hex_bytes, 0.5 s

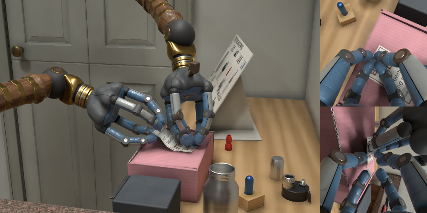R -14 370 1000, 91 35 -25, 5 -67 -74, 31, tips 0 -30 182, 21 0 179, 0 20 179, -26 1 179. L 78 392 981, 10 82 -57, -60 -41 -69, 8, tips 0 15 179, 15 0 179, -2 -13 178, -14 0 178. Base. Camera 494, 0 30 95, 100 0 0

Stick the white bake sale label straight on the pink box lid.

7F97EC6C57EC812806FFF8008A87B474C8007A880074F7A78DE7E27A77FD8037FB800800800E5F80080080080080080081680180280F80F7FB800800800
